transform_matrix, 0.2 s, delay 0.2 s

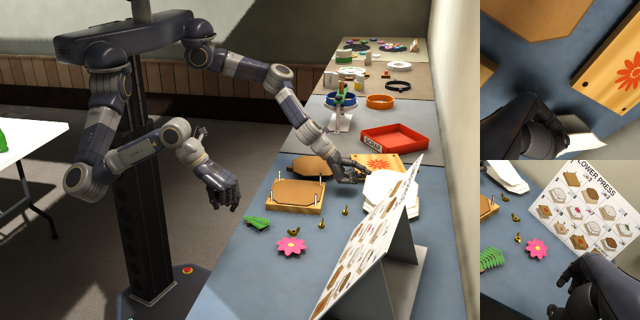R 499 -249 1003, 0 0 -100, 97 24 0, 17, tips 14 24 124, 15 69 125, 7 43 74, -10 40 66, -21 39 60. L 707 253 918, 96 26 -13, 12 4 99, 0, tips 15 -38 124, 17 -51 125, 7 -43 66, -9 -41 59, -21 -40 53. Base. Camera 1158 -1104 1658, -52 74 -44, 83 56 -5
right matrix: -0.237 0.972 0.000 0.499 0.972 0.237 0.003 -0.249 0.002 0.000 -1.000 1.003; gripper: 0.017; thumb: 0.014 0.024 0.124; index: 0.015 0.069 0.125; middle: 0.007 0.043 0.074; ring: -0.010 0.040 0.066; little: -0.021 0.039 0.060
left matrix: -0.259 0.120 0.958 0.707 0.966 0.039 0.257 0.253 -0.006 0.992 -0.126 0.918; gripper: 0.000; thumb: 0.015 -0.038 0.124; index: 0.017 -0.051 0.125; middle: 0.007 -0.043 0.066; ring: -0.009 -0.041 0.059; little: -0.021 -0.040 0.053
base: 0.000 0.000 0.000

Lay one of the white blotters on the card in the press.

right matrix: -0.237 0.972 0.000 0.499 0.972 0.237 0.004 -0.249 0.003 0.001 -1.000 1.003; thumb: 0.015 0.024 0.124
left matrix: -0.264 0.112 0.958 0.687 0.965 0.034 0.262 0.243 -0.003 0.993 -0.117 0.967; thumb: 0.016 -0.046 0.122; index: 0.017 -0.044 0.123; middle: 0.007 -0.044 0.065; ring: -0.010 -0.042 0.058; little: -0.021 -0.041 0.052
